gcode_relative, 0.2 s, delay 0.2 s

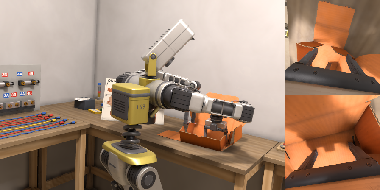R 466 -89 16, 10 3 -99, 33 -94 0, 100. L 413 66 98, -10 -4 -99, 94 33 -11, 91. Base. Camera -888 -1147 538, 60 78 -17, 80 -60 7

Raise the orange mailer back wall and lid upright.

T1 G91 G1 X0.0 Y0.0 Z0.0 A0.0 B0.0 C0.0 S100.0
T2 G91 G1 X0.0 Y0.0 Z0.0 A0.0 B0.0 C0.0 S90.3
